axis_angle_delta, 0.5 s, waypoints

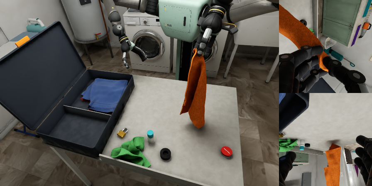R 481 -84 209, 19 69 -70, -96 26 0, 110, tips 0 -65 145, 23 63 147, 0 63 147, -23 63 147. L 561 360 464, 75 5 -66, 63 24 74, 2, tips 0 4 144, 23 -13 143, 0 -16 148, -23 0 145. Base. Camera 1144 589 853, -50 -51 -70, -64 76 -10

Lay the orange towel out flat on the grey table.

right position: 0.0 0.0 0.0; gripper: 11.0; thumb: 0.0 0.0 0.0; index: 0.0 0.1 0.1; middle: 0.0 -0.1 0.1; ring: 0.0 0.0 0.0
left position: 0.2 -1.6 0.1; rotation: 0.72 0.04 -0.69 21.2; gripper: 0.0; thumb: 0.0 -2.3 -1.5; index: 0.0 0.0 0.0; middle: 0.0 2.1 -0.8; ring: 0.0 0.9 -0.5
base: 0.0 0.0 0.0
